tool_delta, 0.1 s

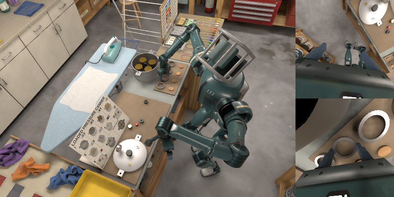R -4 1376 1258, 0 100 -1, 77 1 64, 70. L -15 986 444, 0 100 0, -23 0 97, 110. Base. Camera 1409, -9 79 60, 99 11 0

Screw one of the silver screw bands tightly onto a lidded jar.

R500500487500500500491 L500500500 B500500500
